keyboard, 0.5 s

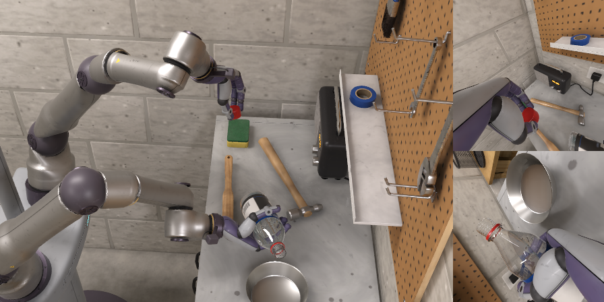R 138 1191 915, 88 -35 32, 43 88 -21, 33, tips 13 18 135, 24 71 137, 6 65 137, -14 74 133. L 19 994 1099, 19 96 -20, -41 -11 -90, 25, tips 17 -34 136, 25 -75 138, 6 -76 137, -14 -71 134. Camera 1313, 0 72 70, 100 0 0

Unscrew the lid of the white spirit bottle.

R> f1 i1 x15 L> x15
